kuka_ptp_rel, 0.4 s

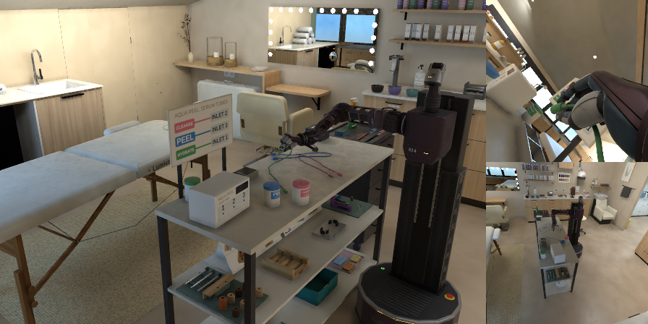R joints 96 104 -115 107 -55 -26 128, 470 -514 1028, 77 -30 -56, 60 5 80, 0, tips 13 31 104, 22 52 106, 5 35 103, -9 36 47, -18 35 43. Torso joints 642. Base. Camera 2021 721 1713, -67 -65 -35, -69 72 0

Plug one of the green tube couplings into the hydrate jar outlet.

PTP_REL {A1 -6.04, A2 4.20, A3 4.14, A4 8.25, A5 27.32, A6 -3.40, A7 0.32}
GRIP(0.6)
